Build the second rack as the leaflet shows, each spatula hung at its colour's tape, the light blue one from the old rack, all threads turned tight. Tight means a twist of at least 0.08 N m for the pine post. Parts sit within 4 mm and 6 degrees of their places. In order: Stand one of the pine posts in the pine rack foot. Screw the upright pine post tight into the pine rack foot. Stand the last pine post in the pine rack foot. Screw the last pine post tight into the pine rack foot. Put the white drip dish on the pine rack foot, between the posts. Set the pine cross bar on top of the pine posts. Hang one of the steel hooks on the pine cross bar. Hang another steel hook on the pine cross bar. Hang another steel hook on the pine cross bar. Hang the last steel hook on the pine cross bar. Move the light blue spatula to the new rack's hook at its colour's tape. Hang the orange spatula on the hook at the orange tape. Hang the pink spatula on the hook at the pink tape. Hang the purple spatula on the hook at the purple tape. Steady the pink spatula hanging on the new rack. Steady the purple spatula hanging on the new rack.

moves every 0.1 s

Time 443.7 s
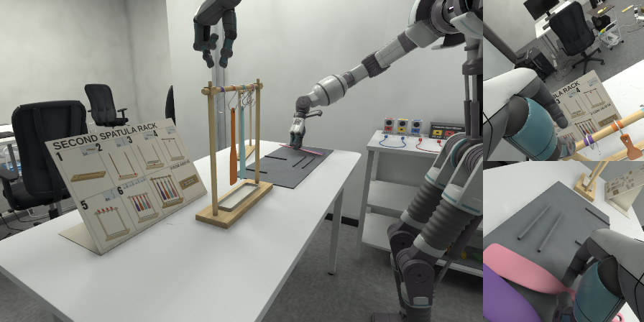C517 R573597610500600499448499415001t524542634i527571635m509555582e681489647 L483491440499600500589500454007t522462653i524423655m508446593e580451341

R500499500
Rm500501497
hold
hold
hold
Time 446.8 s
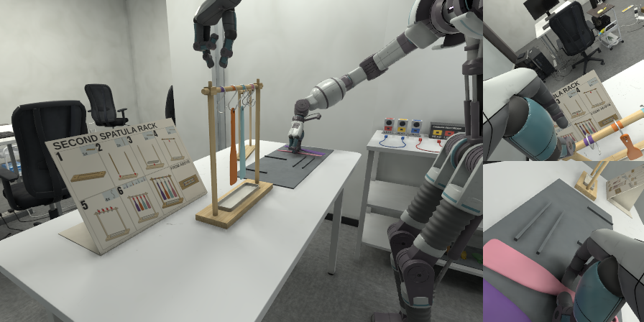C517 R571601606500600499448499415003t524541634i527573636m509556579e678493646 L483491440499600500589500454007t522462653i524423655m508446593e580451341

Rt500494500i499505499m500500501
Rt500493500i499508500m500499506
Rt500496500i499506500m500498509
Rt500500499m500498509
Rm500500507
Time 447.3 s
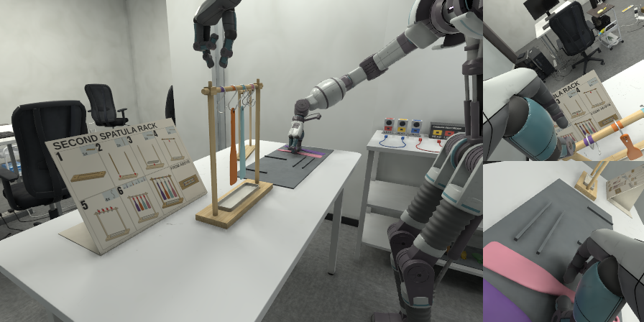C517 R571601606500600499448499415010t524536633i526580635m509554589e678493646 L483491440499600500589500454007t522462653i524423655m508446593e580451341

hold
R500498500m500500503
R500493500m500500502
R500488500
R500487500
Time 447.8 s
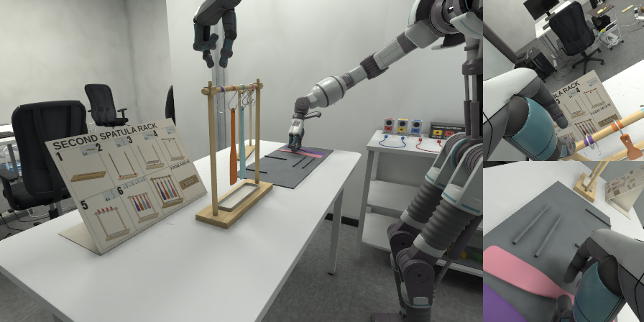C517 R571598606500600500448499415010t524536633i526580635m509554593e679491647 L483491440499600500589500454007t522462653i524423655m508446593e580451341

R500490500
R500495500
hold
hold
hold
R500502501
